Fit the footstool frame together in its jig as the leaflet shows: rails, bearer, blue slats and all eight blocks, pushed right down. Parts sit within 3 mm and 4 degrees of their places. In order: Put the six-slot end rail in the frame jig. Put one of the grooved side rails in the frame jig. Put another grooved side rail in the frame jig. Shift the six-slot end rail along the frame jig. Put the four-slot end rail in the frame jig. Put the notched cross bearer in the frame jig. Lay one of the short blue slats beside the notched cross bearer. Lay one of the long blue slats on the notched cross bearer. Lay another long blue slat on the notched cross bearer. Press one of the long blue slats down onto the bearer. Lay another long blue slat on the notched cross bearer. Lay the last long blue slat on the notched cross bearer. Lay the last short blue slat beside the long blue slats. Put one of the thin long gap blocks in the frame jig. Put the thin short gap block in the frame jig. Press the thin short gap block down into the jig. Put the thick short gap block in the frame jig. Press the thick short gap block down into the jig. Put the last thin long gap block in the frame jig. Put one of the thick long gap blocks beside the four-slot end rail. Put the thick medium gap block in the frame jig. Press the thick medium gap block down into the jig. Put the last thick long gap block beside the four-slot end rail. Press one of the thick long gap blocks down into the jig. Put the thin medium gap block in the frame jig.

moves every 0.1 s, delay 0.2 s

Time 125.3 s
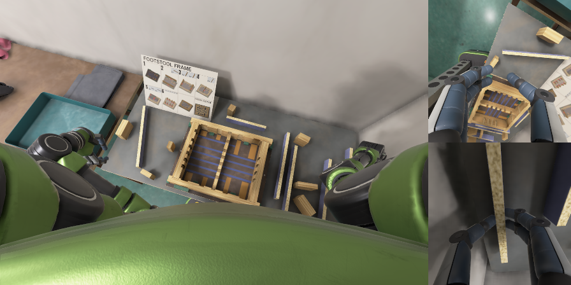C569 R680739308500600500404500527010t500487644i512514646m488514647e598641274 L396667302500600500495500600024t500521646i512480646m488480646e457654239 E500569

R499493499
R499484499t500521490m500479491
R499468499
R499452499
R498435500
R493428501500498500500
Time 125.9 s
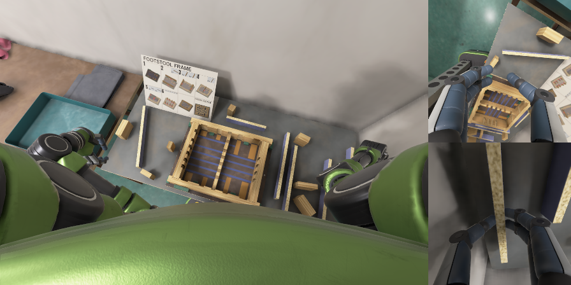C569 R680736308500600500404500527010t500487644i512514646m488514647e596643272 L396667301500600500495500600024t500521646i512480646m488480646e457654238 E500569

R474436505500493500500
R452451509499488499500
R433470514499483499500
R424482516499481499500
R420491517499480499500i500481491
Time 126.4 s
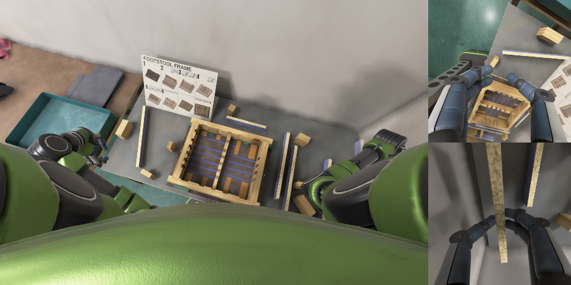C569 R674711309501600500402501522010t500487644i512514646m488514647e584649266 L396667302500600500495500600024t500521646i512480646m488480646e457654239 E500569

R419496517499480498500
R418499517499480498500
R418500516500479498500
R419500517500479499500
R419500517500479499500
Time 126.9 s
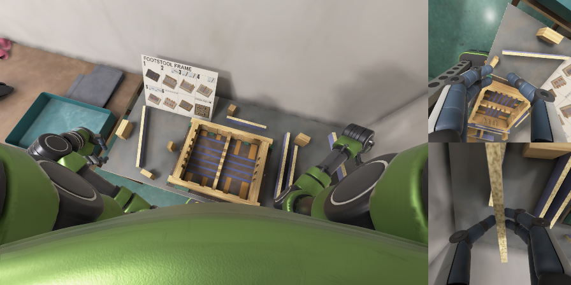C569 R644707316504600499400504496010t500487644i512514646m488514647e563654254 L396667302500600500495500600024t500521646i512480646m488480646e457654239 E500569

R419500517500480499500
R418501517500480498500
R419501517501479498500
R419501517501479499500
R419501517501479499500
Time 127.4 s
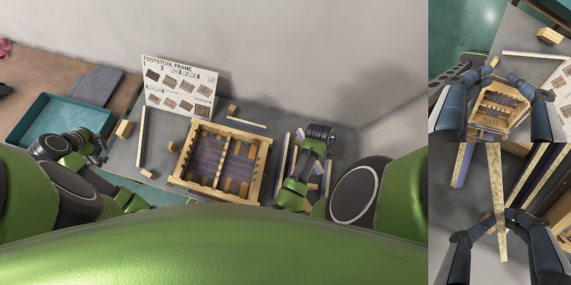C569 R612706323508600500406507468010t500487645i512514646m488514647e553654240 L396667302500600500495500600024t500521646i512480646m488480646e457654239 E500569

R419501517501479499500
R418501517501479499500
R419501517501479499500
R419501517501479499500
R419501517501480499500
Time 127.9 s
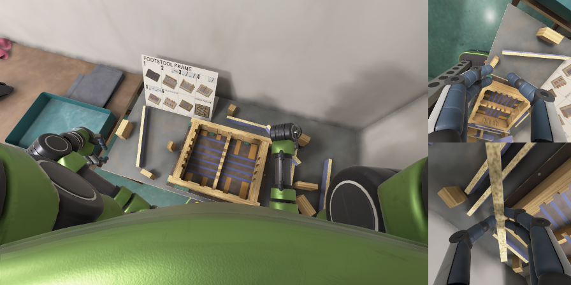C569 R580707330510599503419510443010t500487645i512514646m488514647e556653232 L396667302500600500495500600024t500521646i512480646m488480646e457654239 E500569

R418501517501480499500
R418500518502480499500
R418501517502479499500
R418501517502479500500
R418502517501479500500
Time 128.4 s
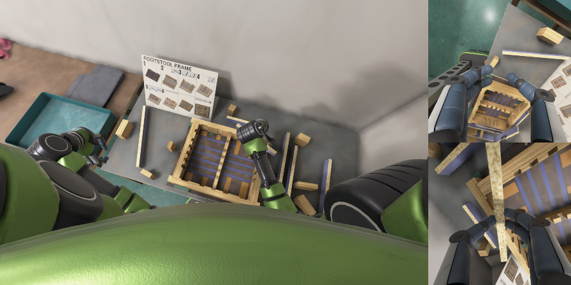C569 R548707336512599508438513423010t500487645i512514646m488514647e561654238 L396667302500600500495500600024t500521646i512480646m488480646e457654239 E500569

R419504517501479500500
R422509517502480499500
R429514515502482500500
R447519511502486500500t500520491m500479490
R467521506
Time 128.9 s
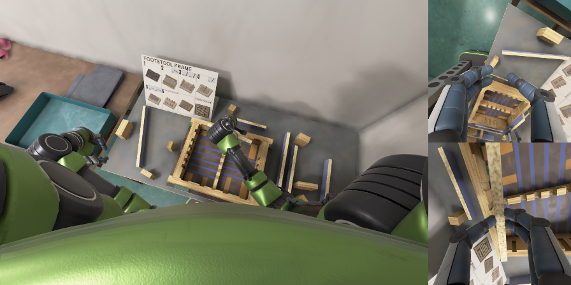C569 R516708343511599513462516409010t500487645i512514646m488514647e555655251 L396667302500600500495500600024t500521646i512480646m488480646e457654239 E500569

R485516502
hold
R499502499500499501500
R500500499
hold
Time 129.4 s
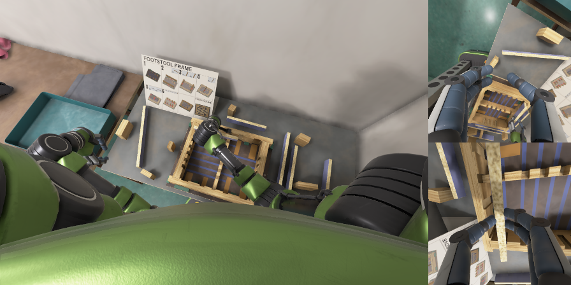C569 R503715346510598515473517405010t500487645i512514646m488514647e550654256 L396667301500600500495500600024t500521646i512480646m488480646e458654238 E500569

hold
hold
hold
R502500499
hold
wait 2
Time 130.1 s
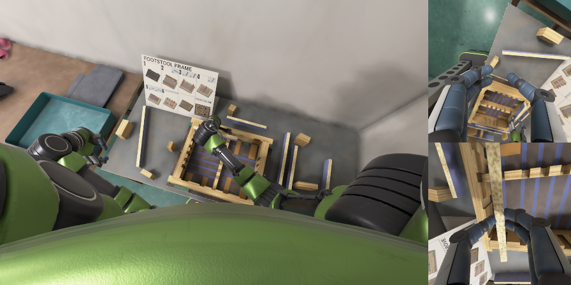C569 R502715346509598515474517405010t500487645i512514646m488514647e550654257 L396667302500600500495500600024t500521646i512480646m488480646e458654239 E500569

hold
R501503498501500500500
R501506498
R501509497
R500508498
R500506499
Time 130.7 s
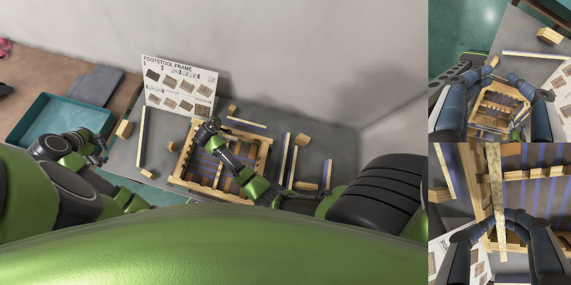C569 R503716346509598516474518405010t500487645i512514646m488514647e550654256 L396667302500600500495500600024t500521646i512480646m488480646e458654239 E500569

hold
R498501500
R497500500
R498502500501500502500
R501503499502500504500
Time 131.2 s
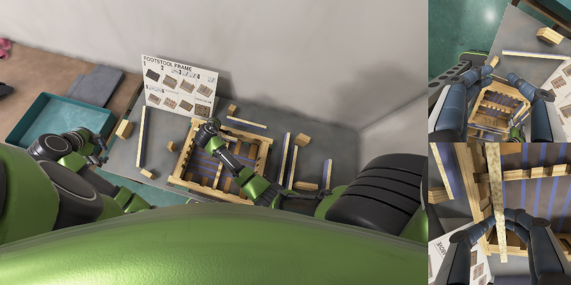C569 R502719346509598516474518405010t500487645i512514646m488514647e550654256 L396667302500600500495500600024t500521646i512480646m488480646e458654239 E500569

R501503498
R501502498501500503500
R500501496 L500499499
R500500495499500501500
R501500498494500502500
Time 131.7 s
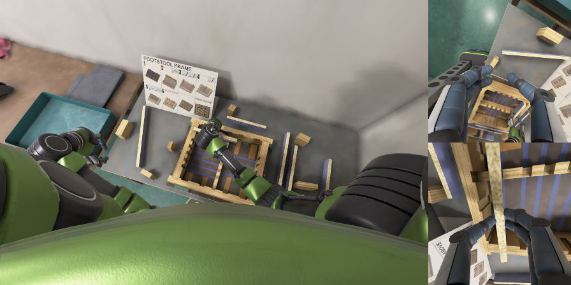C569 R502720346505598517473518405010t500487645i512514646m488514647e551654256 L396667302500600500495500600024t500521646i512480646m488480646e457654239 E500569

R502500502488500504500
R504500508483500506500
R504501510481500506500
R503500508486499505500
R502499504
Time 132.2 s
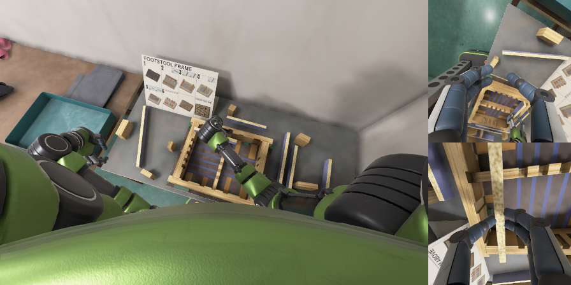C569 R502720346501600505472505404010t500487645i512514646m488513647e550654258 L396667302500600500495500600024t500521646i512480646m488480646e457654239 E500569

R502499500497500501500
R501498499
hold
hold
R501506500
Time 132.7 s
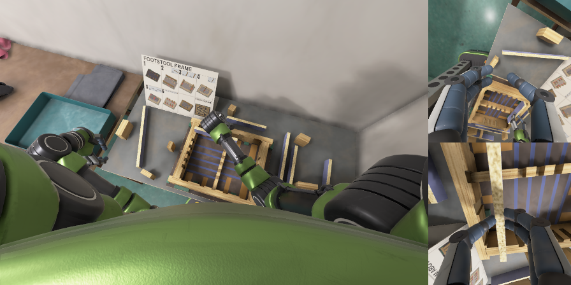C569 R503721347498600495473494404010t500487645i512514646m488513647e548653262 L396667301500600500495500600024t500521646i512480646m488480646e458654238 E500569

R501512500501499500500
R501514499
R500511498
R501506500
R502503502
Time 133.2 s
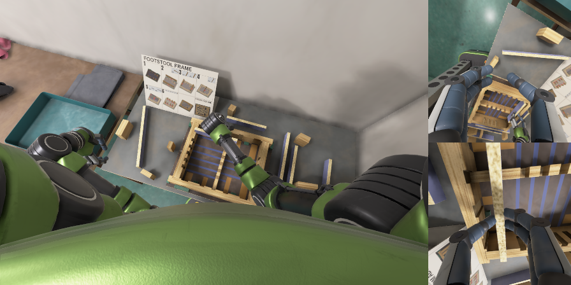C569 R503723347498600495473495404010t500487645i512514646m488513647e547653263 L396667301500600500495500600024t500521646i512480646m488480646e458654239 E500569

R501501502
R500502499
R500507497
R500513497
R500514497
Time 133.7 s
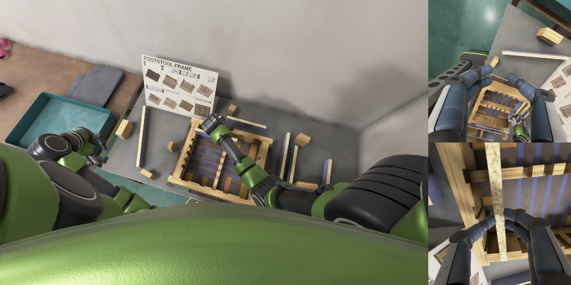C569 R503725348498600495474495404010t500486645i512514646m488513647e547653263 L396667302500600500495500600024t500521646i512480646m488480646e458654239 E500569

R500511498
hold
R500502499t500516493i500485493m500484493
Rt500505498i500495498m500495498
Rt500499500i500501500m500501500
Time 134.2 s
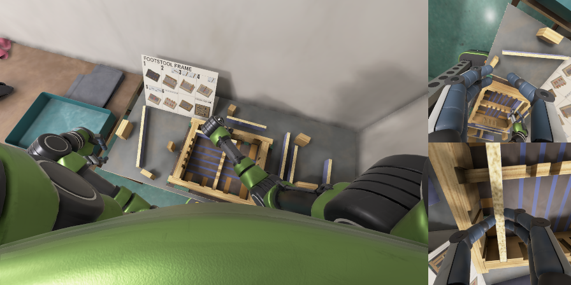C569 R503730347498600495474495404010t500486645i512514646m488513647e547653264 L396667301500600500495500600024t500521646i512480646m488480646e457654239 E500569

Rt500498500i500502500m500502500
Rt500497500i500503500m500503500
Rt500497500i500503500m500503500
hold
Rt500498500i500501500m500502500
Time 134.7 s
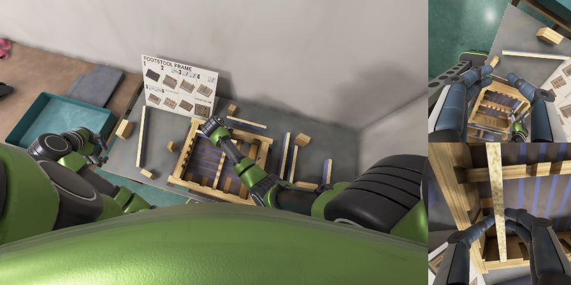C569 R503730347498600495474495404016t500483645i512517646m488516647e547653264 L396667302500600500495500600024t500521646i512480646m488480646e457654239 E500569

hold
Rt500499500i500501500
Rt500499500
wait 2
R501492499
R502482499t500497500i500503500m500503499
R506466497500503500500m500503499
R514455494500507500500t500496500i500504500m500504500
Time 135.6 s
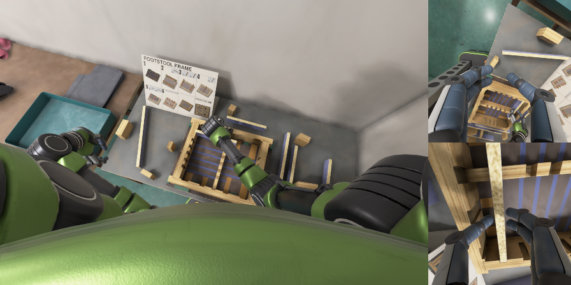C569 R503730347498600495474495404022t500480645i512519646m488519647e547653264 L396667301500600500495500600024t500521646i512480646m488480646e458654239 E500569

R531458487500516500500
R548469480500524500500
R562483474500530499500
R567490472500533499500m500501500
R569495472501534499500
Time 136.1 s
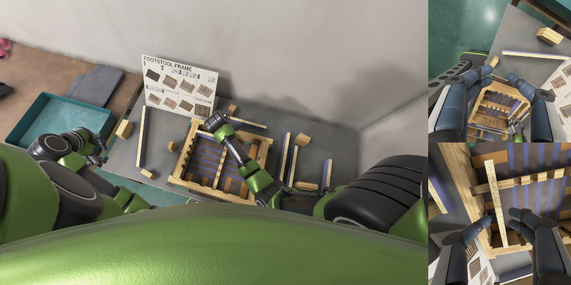C569 R510716345497600496461495408030t500476645i512523646m488522646e551654258 L396667301500600500495500600024t500521646i512480646m488480646e458654239 E500569

R569498472501535498500
R569500472500535498500
R569500472500535498500
R569500471500535498500
R569500471500535498500
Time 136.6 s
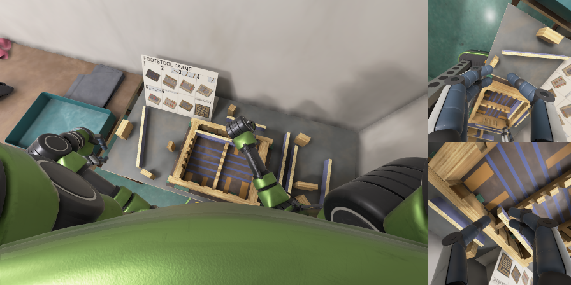C569 R537713335497600498424496435031t500476645i512523646m488523647e559655244 L396667302500600500495500600024t500521646i512480646m488480646e457654239 E500569

R569500471500535498500
R569501472500535498500
R569503472500535498500
R568505472500534498500
R566510473499533498500
